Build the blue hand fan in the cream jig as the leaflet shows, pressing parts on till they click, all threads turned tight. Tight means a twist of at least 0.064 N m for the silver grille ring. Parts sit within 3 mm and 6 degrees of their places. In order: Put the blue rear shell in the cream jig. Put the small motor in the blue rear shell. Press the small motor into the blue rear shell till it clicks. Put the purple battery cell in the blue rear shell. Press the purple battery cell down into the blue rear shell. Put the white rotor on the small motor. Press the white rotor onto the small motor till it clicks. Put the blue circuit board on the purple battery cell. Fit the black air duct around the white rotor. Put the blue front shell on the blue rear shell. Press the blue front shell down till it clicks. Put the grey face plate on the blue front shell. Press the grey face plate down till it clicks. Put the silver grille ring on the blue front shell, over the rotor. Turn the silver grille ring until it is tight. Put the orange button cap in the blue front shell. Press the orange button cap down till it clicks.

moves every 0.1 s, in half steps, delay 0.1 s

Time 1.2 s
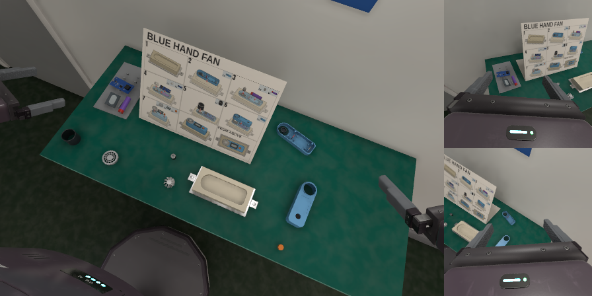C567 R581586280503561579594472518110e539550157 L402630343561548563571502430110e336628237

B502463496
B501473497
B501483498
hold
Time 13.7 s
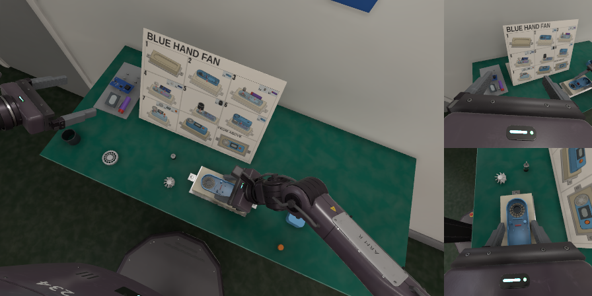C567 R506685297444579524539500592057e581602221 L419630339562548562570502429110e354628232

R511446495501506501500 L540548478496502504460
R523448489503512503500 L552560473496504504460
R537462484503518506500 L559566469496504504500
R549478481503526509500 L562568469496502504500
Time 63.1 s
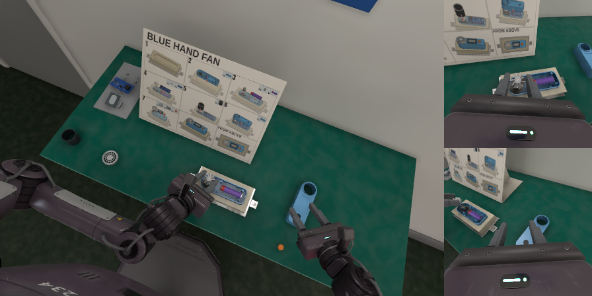C567 R560667280482557580597500522047e580573171 L498676302548561563579500439034e392639286

hold
hold
L497500500
hold
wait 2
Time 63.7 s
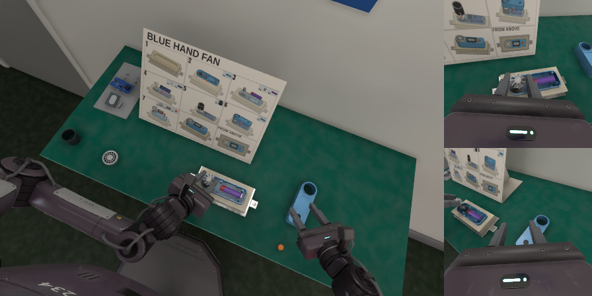C567 R560667280482557580597500522047e580573171 L498677302548561562579500439034e392639287

hold
hold
L497496497
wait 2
L499510501
L499520501
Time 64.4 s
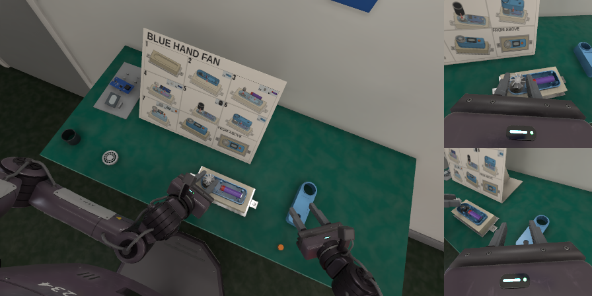C567 R560667280482557580597500522047e580573171 L498677302548561562579500439034e393639287

L497518500
L499512499
L497506500
hold
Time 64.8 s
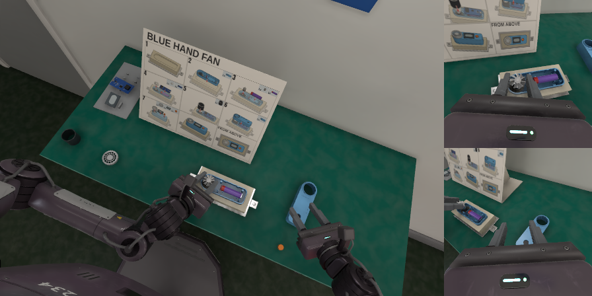C567 R560667280482557580597500522047e580573171 L498681302548562562579500439034e392639286

hold
L499500499
hold
L499502499
L499502499501500499510
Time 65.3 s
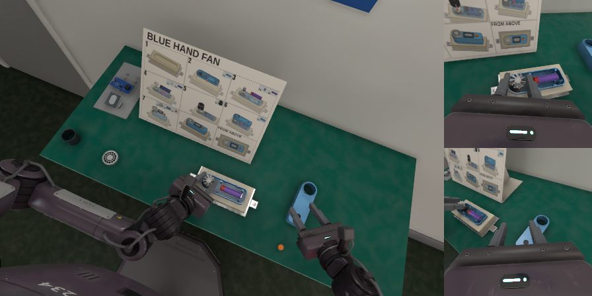C567 R560667280482557580597500522047e580573171 L498681303548562562579500439034e392639286

L499502499501500499506
hold
hold
hold
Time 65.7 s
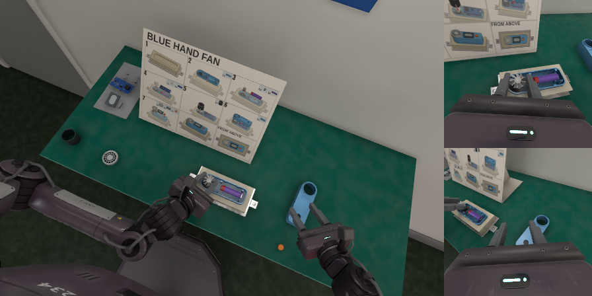C567 R560667280482557580597500522047e580573171 L498681303549561563579500439035e392639286

hold
L496496498
L496484498
L497474500
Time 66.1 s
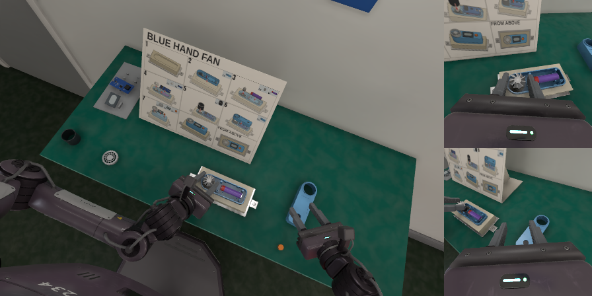C567 R560667280481557580597500522047e580573171 L498682302548561563579500439040e391639286

L499480499
L497490497
hold
hold
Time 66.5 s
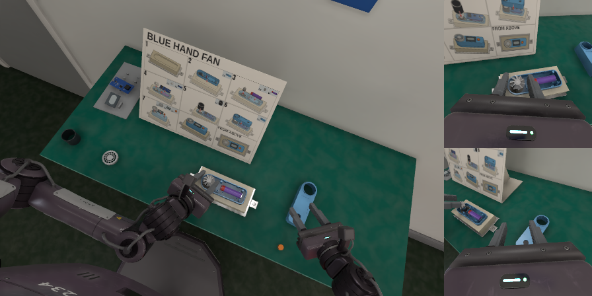C567 R560667280482557580597500522047e580573171 L498678302549561563579500439040e392639287

hold
L497500497500500500467
hold
hold
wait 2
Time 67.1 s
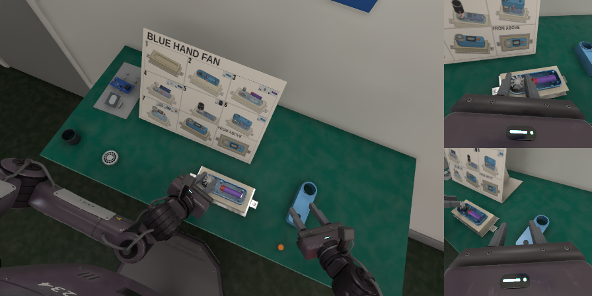C567 R560667280482557580597500522047e580573171 L498678302548561563579500439020e392639287

hold
hold
hold
L497502500
L497510500
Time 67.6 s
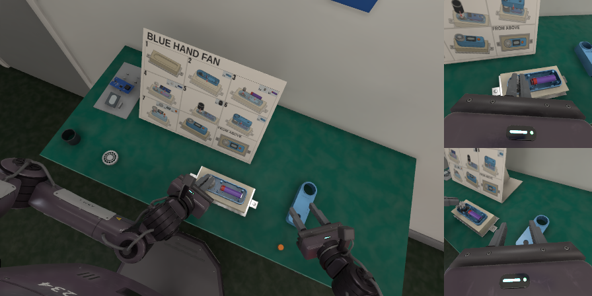C567 R560667280482557580597500522047e580573171 L498678302548561563579500439004e392639287

L494516500
L490520498
L489528497
L487534498
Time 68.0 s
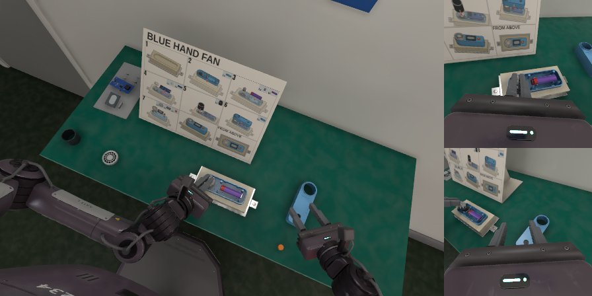C567 R560667279482557580597500522047e580573171 L498679302550559563579499439004e391639286

L487536498
L492536500
hold
hold
L492514497
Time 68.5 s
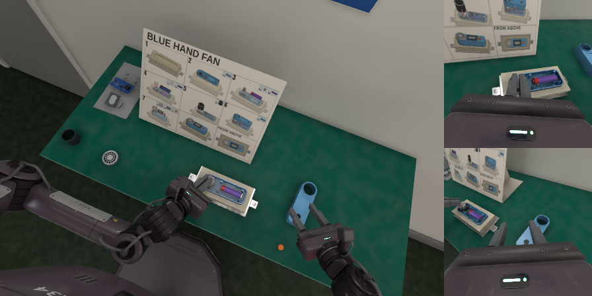C567 R560667279482557580597500522047e580573172 L497679302551557564579498439004e390639286

L490492498
L491474505494498506500
L491460505496496501500
L490472498e518480536
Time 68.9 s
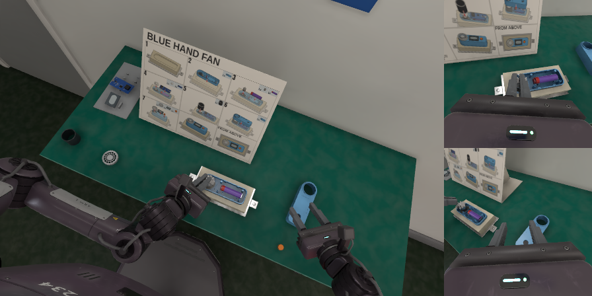C567 R560668280481557580598501522047e580574171 L496677303548561563579500439004e390638287

Le526464556
Le528456559
Le528456553
Le529454550
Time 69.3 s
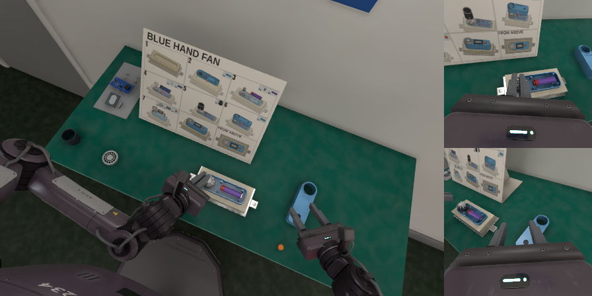C567 R560667279482557580598500522047e580573171 L495673303548561563580499440004e395632297

Le527452546
Le524452540
Le520456533
Le515460527
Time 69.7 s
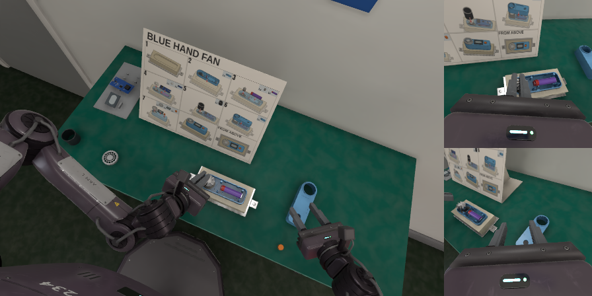C567 R560667280482557580598500522047e580573171 L495674303548561563580499440004e401621307

Le511462523
Le508466520
Le502470517
Le498474513
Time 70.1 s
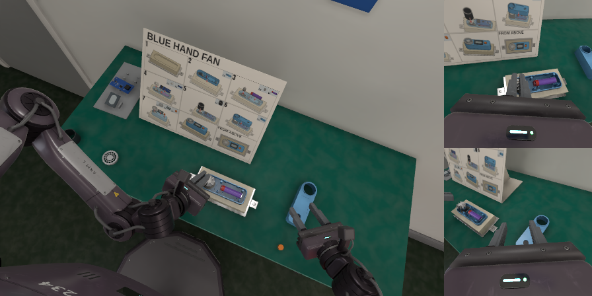C567 R560667280482557580597500522047e580573171 L495674303547561563580500440004e405612313

Le496476510
Le494478508
Le494482506
Le496488504
